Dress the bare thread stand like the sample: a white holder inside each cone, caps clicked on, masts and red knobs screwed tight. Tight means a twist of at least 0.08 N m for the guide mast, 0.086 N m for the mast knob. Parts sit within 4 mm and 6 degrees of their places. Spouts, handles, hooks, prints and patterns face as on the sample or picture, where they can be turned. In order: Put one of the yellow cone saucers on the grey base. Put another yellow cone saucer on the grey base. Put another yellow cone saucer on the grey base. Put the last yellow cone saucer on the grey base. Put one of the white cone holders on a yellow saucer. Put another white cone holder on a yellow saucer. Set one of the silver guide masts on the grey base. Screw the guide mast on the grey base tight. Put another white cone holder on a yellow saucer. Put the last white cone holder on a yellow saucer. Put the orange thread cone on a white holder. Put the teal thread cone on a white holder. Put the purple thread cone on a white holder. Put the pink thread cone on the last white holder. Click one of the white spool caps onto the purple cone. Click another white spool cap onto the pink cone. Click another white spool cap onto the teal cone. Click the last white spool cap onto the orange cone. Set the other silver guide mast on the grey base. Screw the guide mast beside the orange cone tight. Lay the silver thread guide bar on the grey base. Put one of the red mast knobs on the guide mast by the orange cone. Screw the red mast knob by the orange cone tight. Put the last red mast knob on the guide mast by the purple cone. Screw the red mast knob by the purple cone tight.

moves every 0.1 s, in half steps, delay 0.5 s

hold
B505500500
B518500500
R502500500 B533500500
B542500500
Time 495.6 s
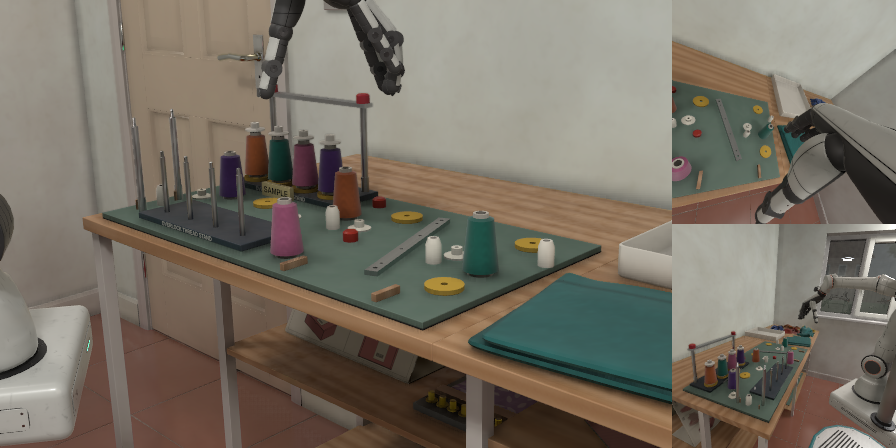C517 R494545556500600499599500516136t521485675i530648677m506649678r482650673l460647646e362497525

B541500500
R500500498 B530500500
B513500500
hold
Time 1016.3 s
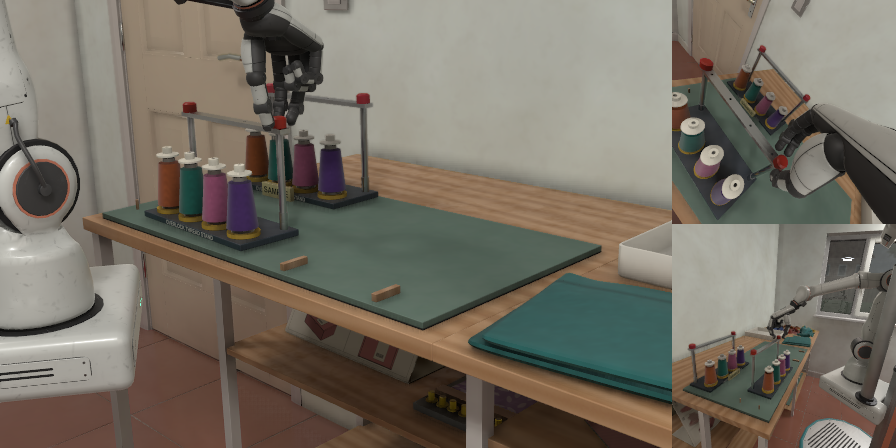C517 R472567625501600499542501591034t521539677i534594678m509594678r486557593l469555585e387482524

R502500498498426504500
R500500500498418504500
R500500500498410504500
R500500498498408504500
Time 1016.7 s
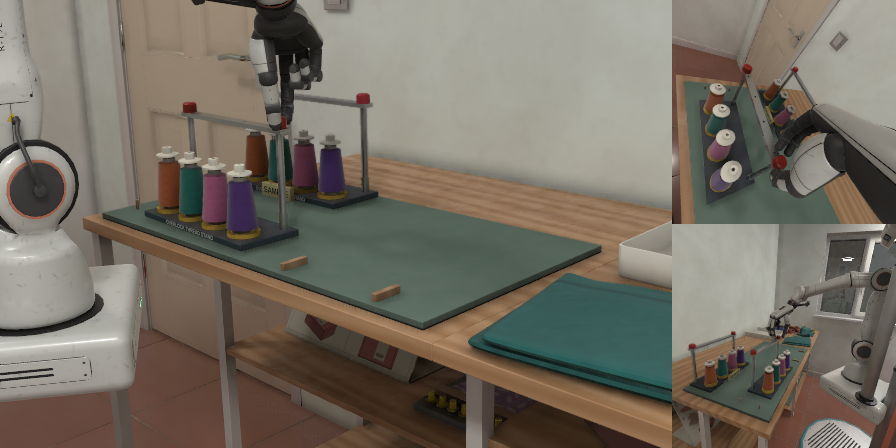C517 R472567625502600500503500600034t521539677i534594678m509594678r486557593l469555585e393481530

R500500498496408504500
R500500500496414504500
R498500502496444504500
hold
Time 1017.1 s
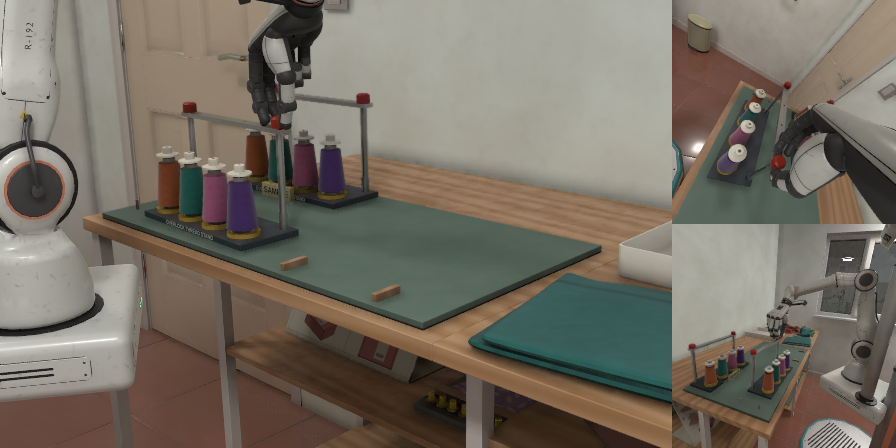C517 R472567625502600500448501585034t521539677i534594678m509594678r486557593l469555585e407482540

R498498496496498502500
hold
Rt500502500i500496500m500497500
Rt500507500i500491500m500492500
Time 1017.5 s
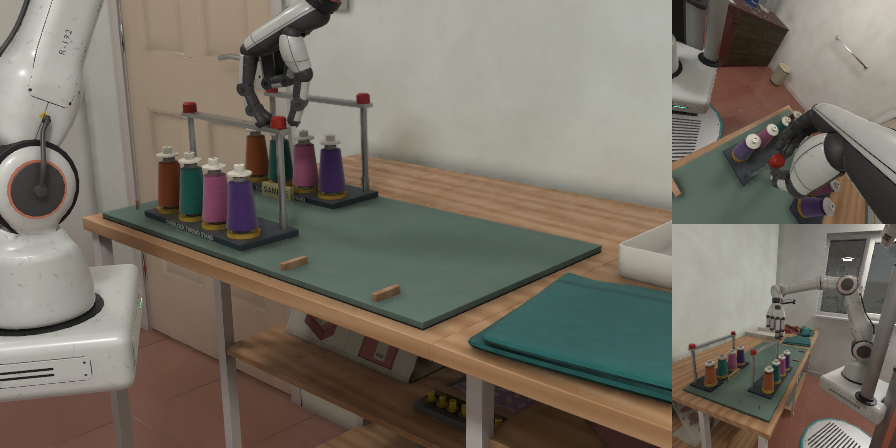C517 R473567626502600501407501536034t521539677i534594678m509594678r486557593l469555585e423488553

R498498498500502500500t500512500i500487500m500487500
R498498498500506500500t500511500i500493500m500494500
R498498498500514500500t500498499i500498499m500495499
R496500496500542500500t501504498i499495498m500500499l501500499
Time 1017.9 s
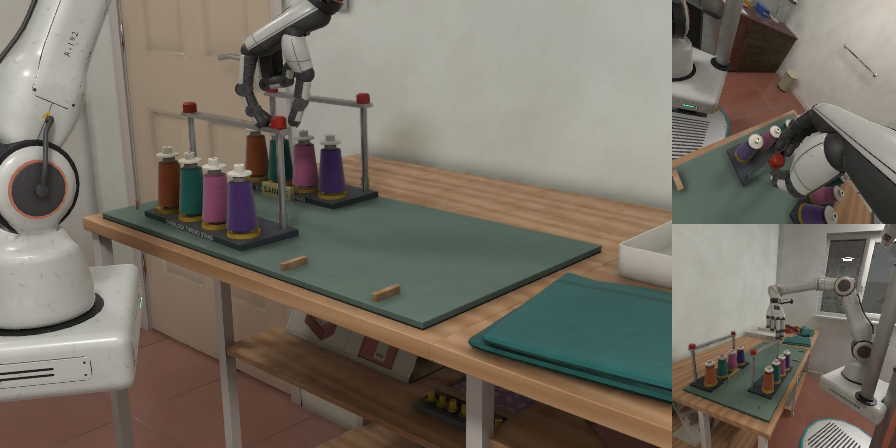C517 R473567625501600499405501532034t521539677i534594678m509594678r486557593l469555585e425490556

R496500496500572500500t502509497i498494498m499498499r500501496l501501497
R498496496502588498500t503512498m499498499r500500496l501501496
R496496496504594498500r500500496l501501496
R498496500504592496500t505510498r500500496l501501496
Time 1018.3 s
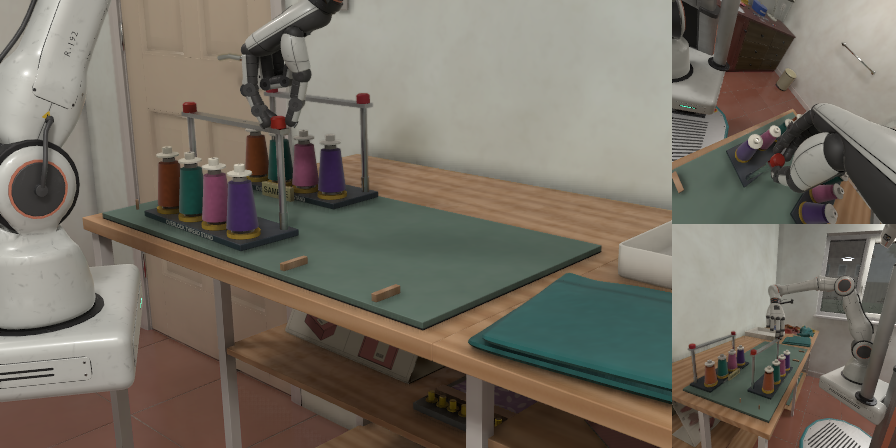C517 R473567625501600499407501535019t520544678i535585679m509584678r486557593l469555585e425490556

R500496502504588496500r500500496
R502498502504580496500i499500500m500494498r500501496l500501497
R500498498502570496500t499510497r500501496l500501497
R500496498502562496500
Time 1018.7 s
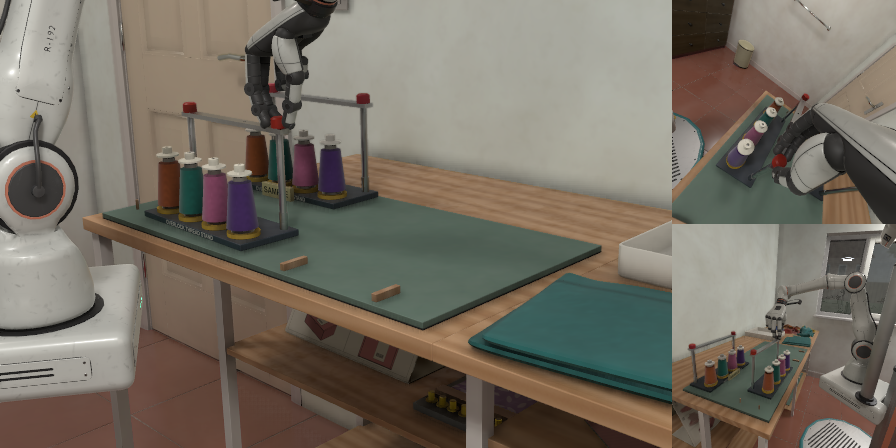C517 R472567624499600497437502578017t518544677i535583678m508583677r486557590l470556581e417485547

R498498500503556494500t498509497r499501496l500501497
R498498498500554496500
R500498498500548498500
R500498498500546498500r500502498l500501498
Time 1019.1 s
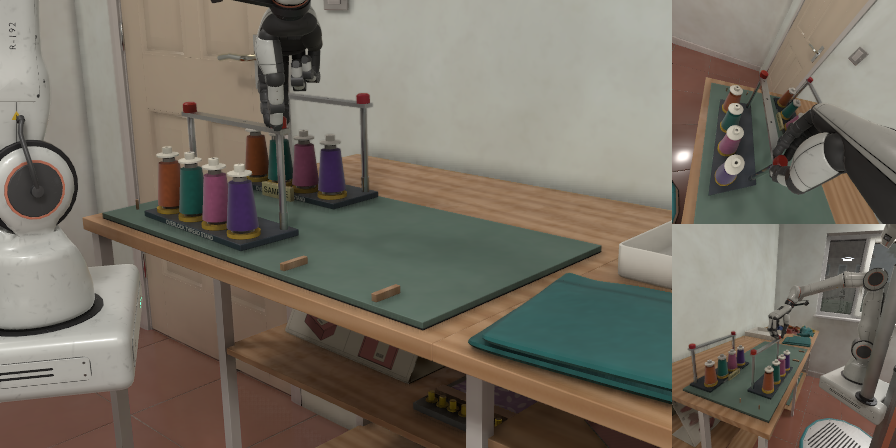C517 R472567625498600498495502600017t523544677i533581678m508584678r486558585l470557577e400481535

R498498498500544498500
R498498498500544498500
R498498498498544498500
R498498498498544498500
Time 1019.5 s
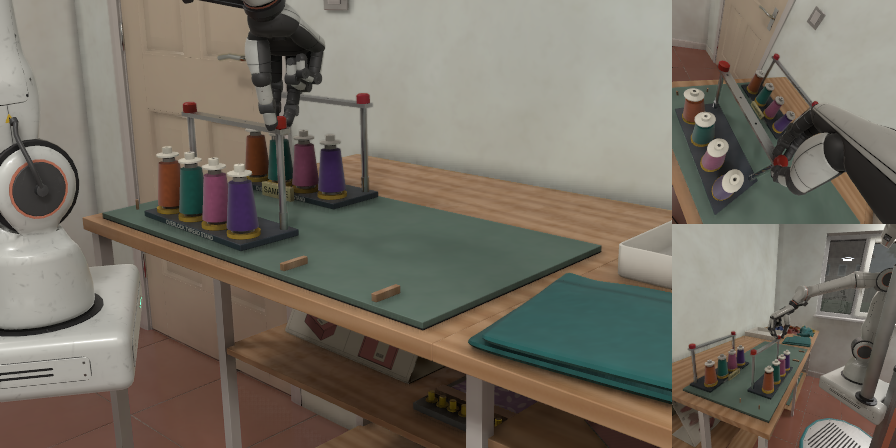C517 R472567625499600499536501593017t521545676i533581678m508585678r486559581l469559574e390481527

R498498498498546500500
R498498498498546500500
R498498498498548500500
R496498498498556500500
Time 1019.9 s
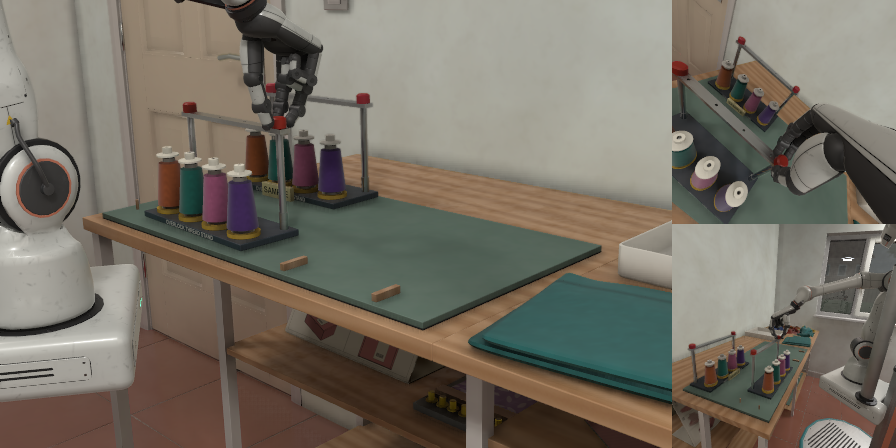C517 R472567625499600500565500576017t521545676i534582678m508586678r486560579l469560572e386482522

R496498498498566500500t499507499i500497499r499501500
R498498498498572500500
R498500498498584500500
R496500498498596502500t501506498
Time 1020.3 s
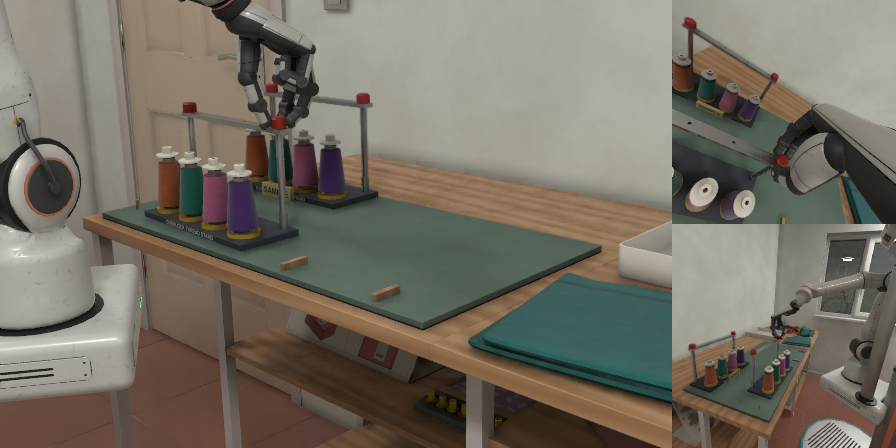C517 R472567625500600500587500550017t521546676i534582678m508586679r486560579l469560572e387482521

R496500498496602504500t502508498i499496499m500491497
R496500500496604504500m500491496
R494500499498606504500t501507498i498494498m500493497
R494500499498608504500
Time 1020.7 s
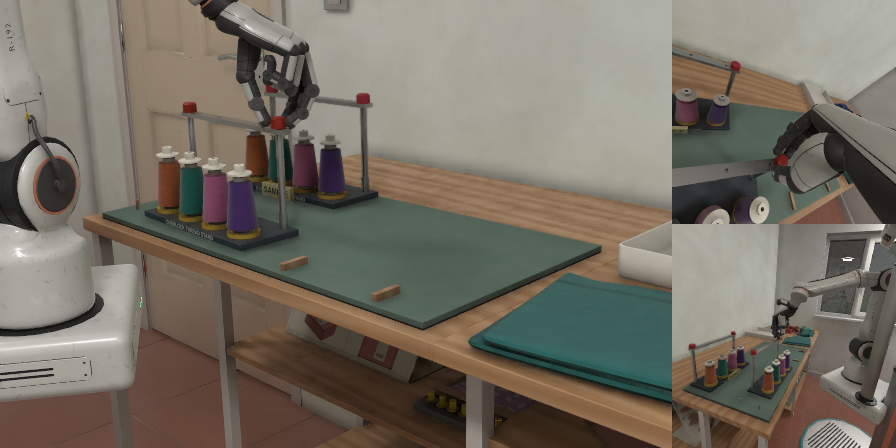C517 R472567625501600501600499502018t520546677i534582678m509589680r485561579l469560572e393481526

R494502499498606504500t500506498
R494502501500606504500
R494502501499606506500
R492502501501598506500
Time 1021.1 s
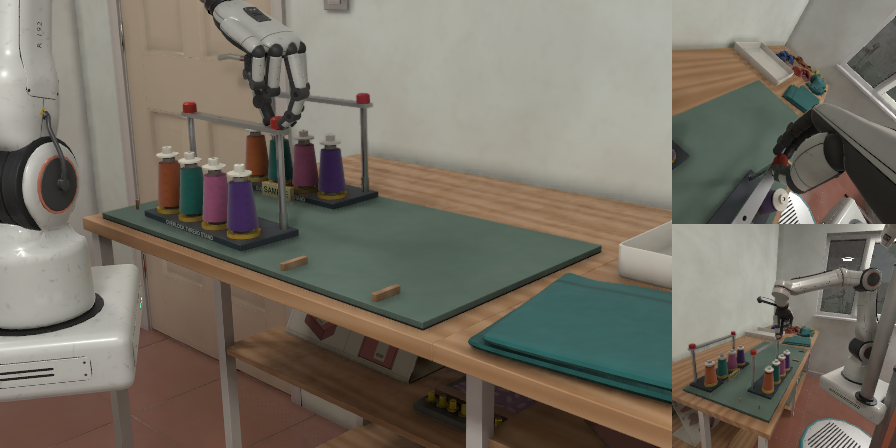C517 R473567625502600501574499433017t521547676i535583679m509589680r485561579l469560572e402482547

R492502503502562504500
Rt498506498i499494498
R490500503502504504500
hold
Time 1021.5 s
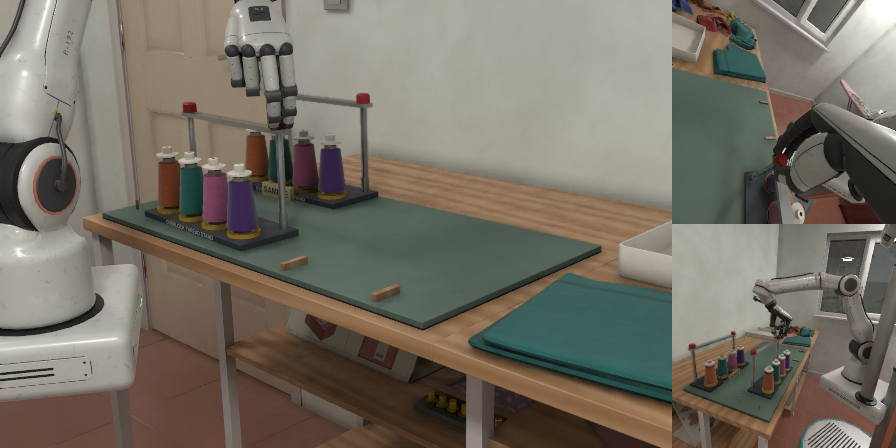C517 R473567625503600499504499400017t522548676i534584679m509588679r485561579l469560572e413490567

Rt498504499i499496499m500495498
Rt499501500i499499500m500498500
Rt500499500i500501500m500501500
R492500503502496504500t500499500i500501500m500501500
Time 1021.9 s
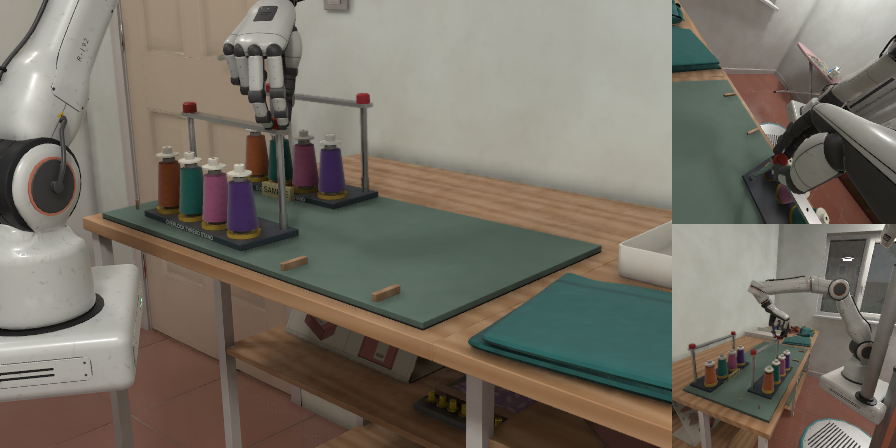C517 R473567625502600499468499405017t522548676i535584678m509588679r485561579l469560572e421495572

R492500503502486504500t500498500i500501500m500502500
R492500501502456502500t500497500i499501500m500503500
R492500499502424502500t500494500i499505499m500506499r500499502l500499502
R494498499500404502500i499507498
R496496498500396500500i499506498m500502499r500497508l501497507
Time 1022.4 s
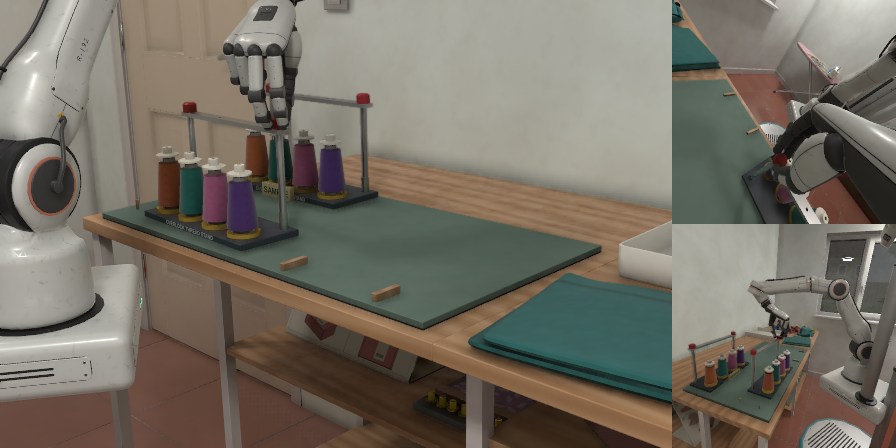C517 R473567625501600499468499405019t522547676i535586679m509589680r485561579l469560572e421495573

R494496497502394500500i499503500r500498506l502496506
R494498495502396500500i500499501l501498507
R494498495500394500500t500499501m500499500r500500503l501500505
R496498496500396500500r500500503
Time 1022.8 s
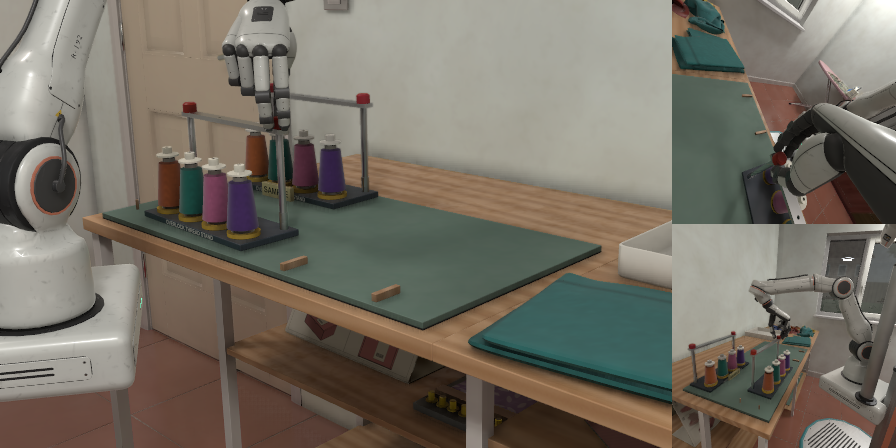C517 R472567626500600499499499400027t522543676i535590679m509593679r485561580l469559572e416492570

R496498496502398500500r500500503l501500503
R496498496502400500500r500500503
R496498496502412500500r500500503
R498498496502424500500
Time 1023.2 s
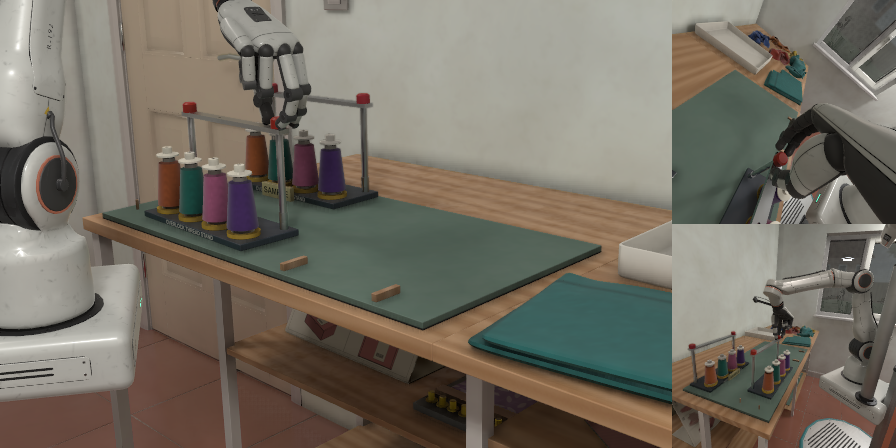C517 R472567626500600499570500429034t522540676i534595678m509595678r486558587l469555580e404484553

R501500494502430500500r500499502
R501498494504442500500
R501498494504450500500
R500498496502454500500
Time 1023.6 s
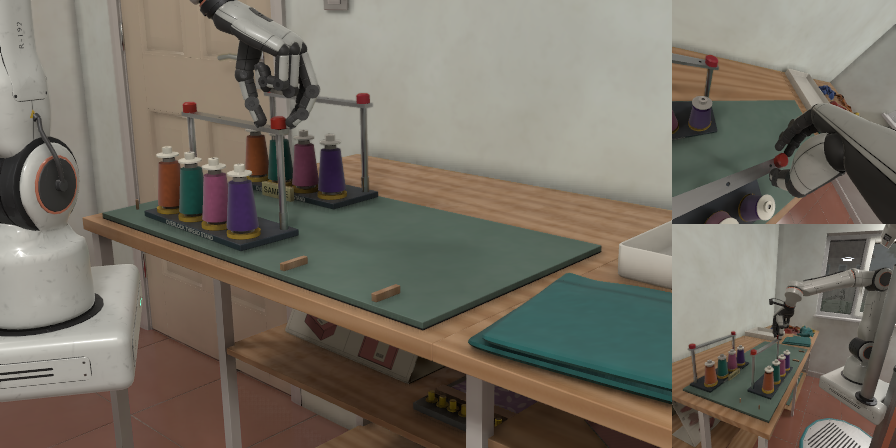C517 R472567625500600498600500498034t522539677i534594678m509594678r486558591l470555584e395481531

R500498496502456500500
R502498496502456500500
R502498496502456500500
R502500498502456502500
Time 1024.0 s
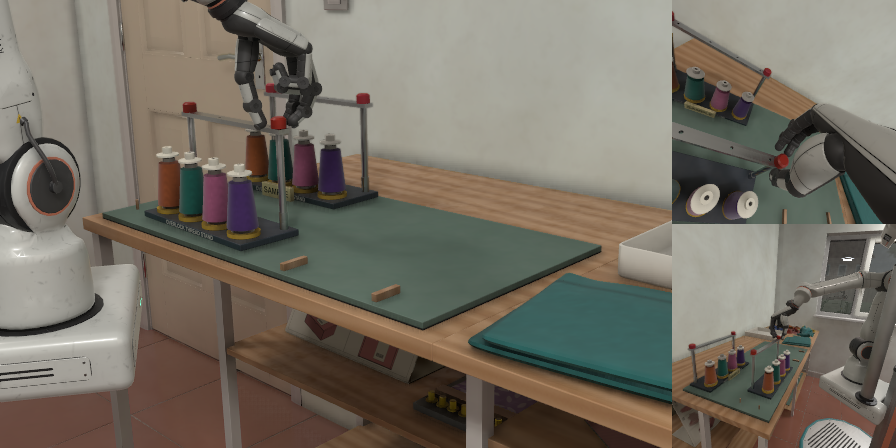C517 R472567625500600498588501548033t522539677i534594678m509594678r486557594l470556585e389482522

R500498498502456502500
R500498498502454502500
R500498498502452502500
R502498498502446502500
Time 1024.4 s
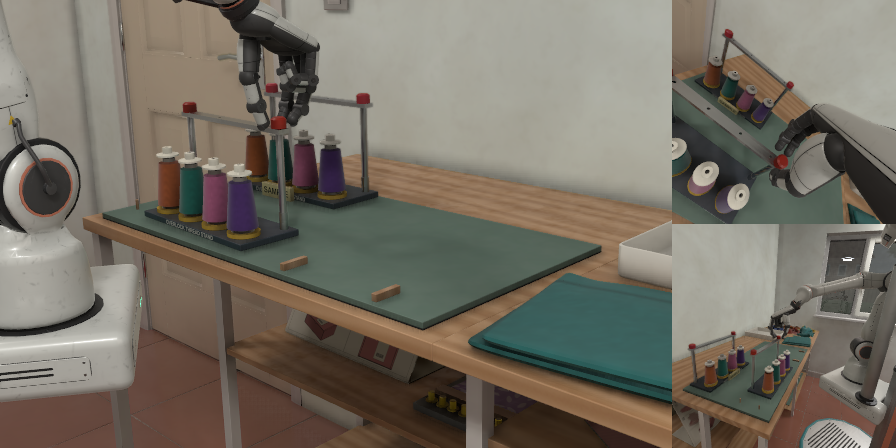C517 R472567625501600498567501575033t522539677i534594678m509594678r486557594l470556585e386482521

R502500498502444502500
R502500498500440502500
R500500500500432502500
R500500500500424502500
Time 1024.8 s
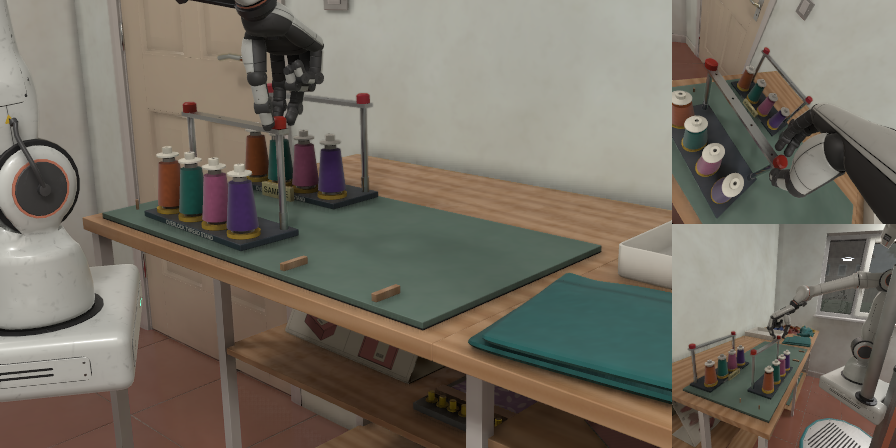C517 R472567625501600499538501592033t522539677i534594678m509594678r486557594l470556585e388481525

R500500500500418504500
R502500498498412504500
R502500500498406504500i499500500
R500500500498406504500
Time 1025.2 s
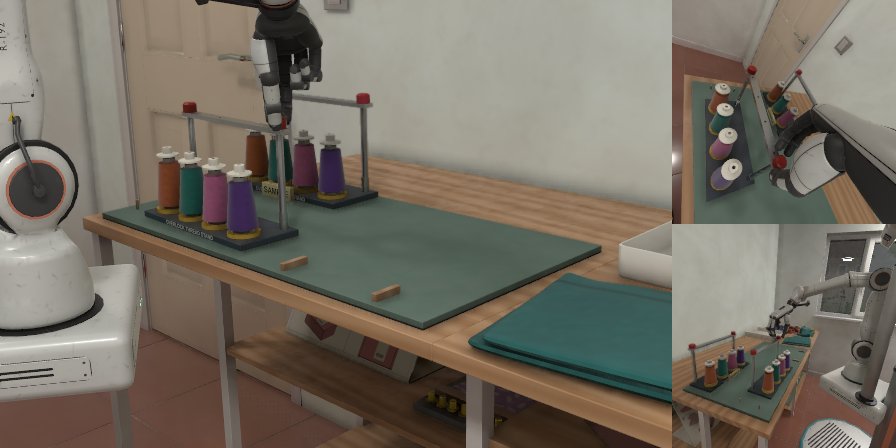C517 R472567625502600499491501600033t522539677i534594678m509594678r486557594l470556585e399481534

R500500500498412504500
R498500500498444504500
R498498502
hold
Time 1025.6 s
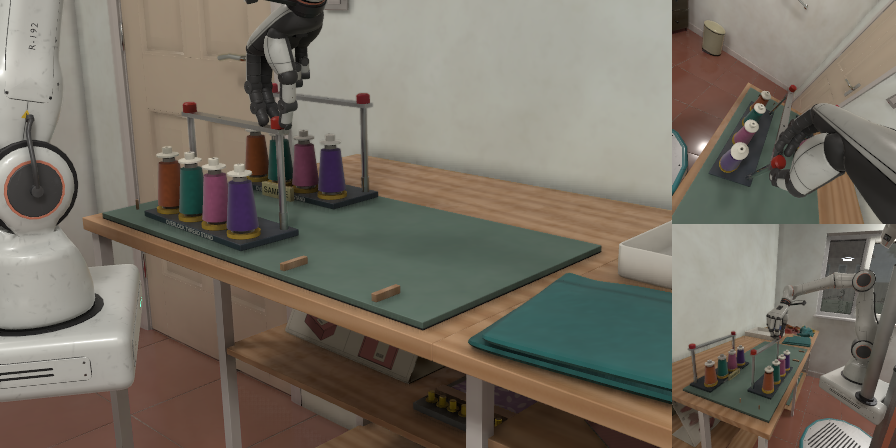C517 R472567625502600500440502580033t522539677i534594678m509594678r486557594l470556585e412483543

hold
R498500498t499503500i500497500m500497500
R498500498500502502500t499509500i500491500m500491500
R498498498500506500500t500509500i501490500
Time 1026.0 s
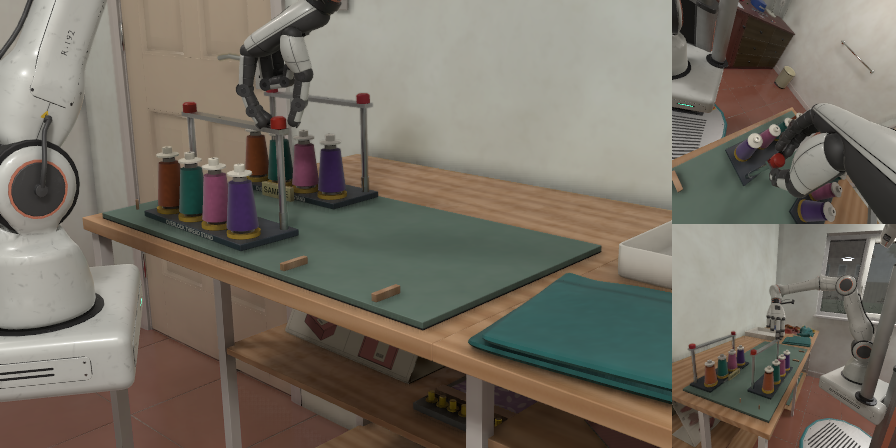C517 R473567625502600500406502533033t522539677i533594678m509593678r486557594l470556585e424489555

R498498496500516500500t501504499i500499499m500499499r500500499l500500499
R496498496500544500500t501506497i500501498m500501498r500500496l500500496
R498498496500574500500t501508497i499500499l501500496
R496496496502592498500t502509497i499497499m500497499r500500496l501501496
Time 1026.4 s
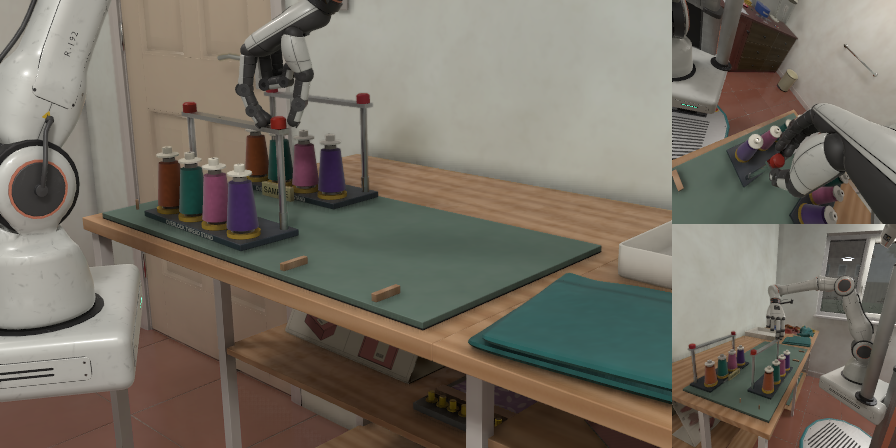C517 R472567625501600499405501532032t522540677i533593678m509593678r486557594l470556585e425490556

R494496497502598498500t502509498r500500496l501501496
R494496497504592498500r500501496
R494496497504586496500r500501496l501501497
R494496497504580496500r500501496l500501497
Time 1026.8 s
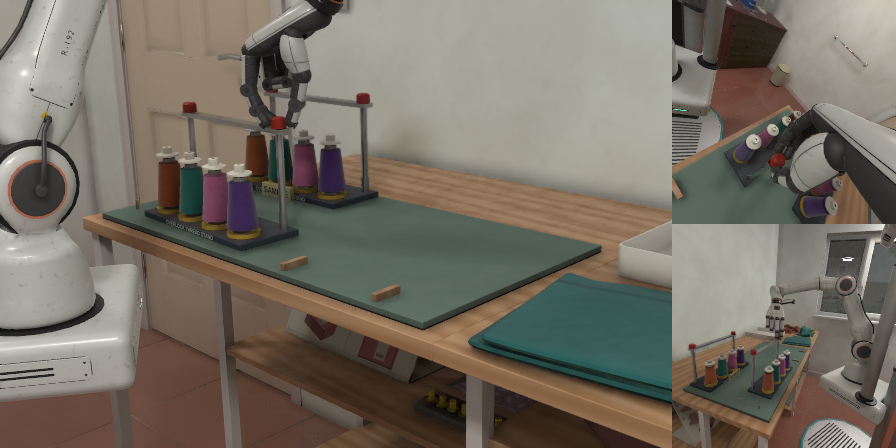C517 R473567625500600498412501547022t521544677i534588677m509587677r486557592l470556583e423488553

R492496499504570496500r500501496l500501497
R494496501502560496500r500501496l500501497
R494496501500558498500l500501497
R494496499502554498500r499502498l500501498
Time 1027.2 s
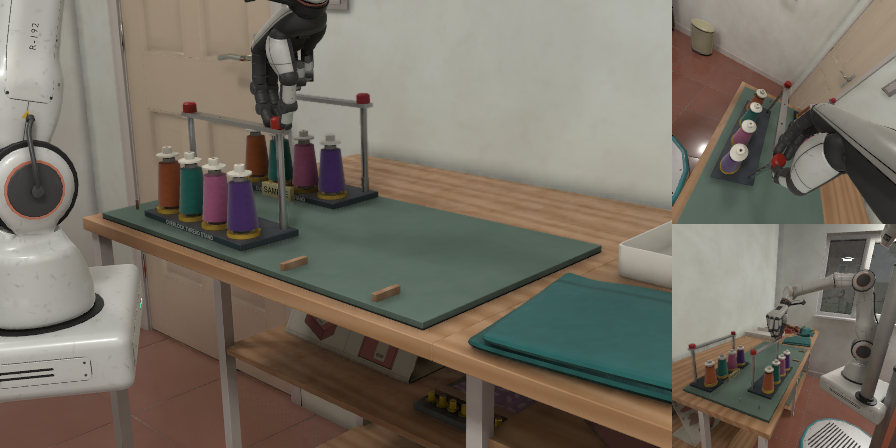C517 R473567625499600497462502592020t519545676i533586677m509585676r486557587l470557578e408482540

R494496499502548498500t504509498i500499500
R494496501500546498500t504508498r499502499
R494498501500544498500i500498500r500502499
R496498502500544498500
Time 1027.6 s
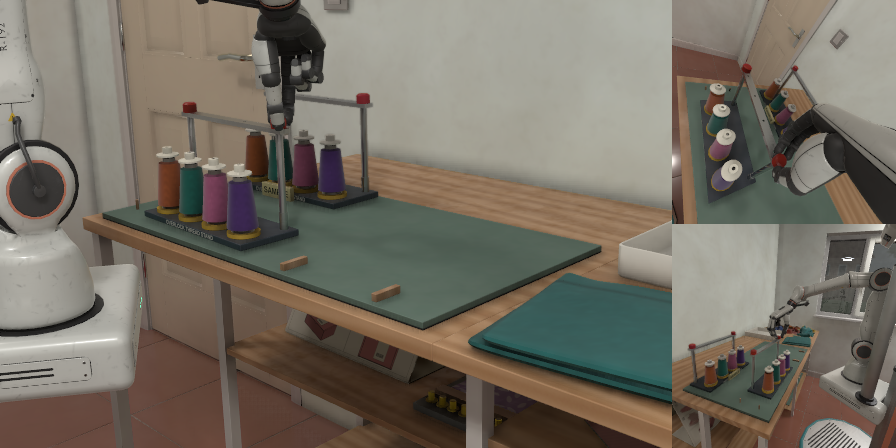C517 R473567624500600498514502599019t519545676i533586677m509585676r486558582l470558574e394481530

R496498502500546498500
R496498504500546498500
R496496504500544498500m499497499
R496498504500544498500
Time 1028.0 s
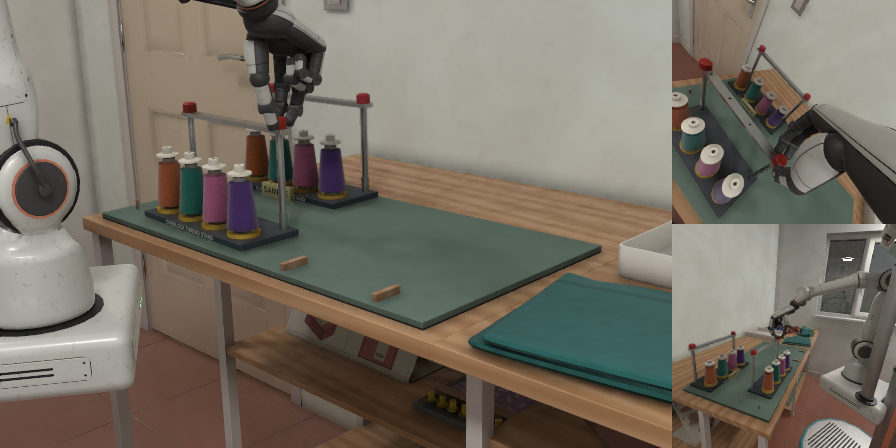C517 R472567624499600499550501587019t519546676i533587677m509586677r486560580l469559572e387481524

R496498504498550500500
R496498504498560500500
R498498504500566498500
R498498502500574498500
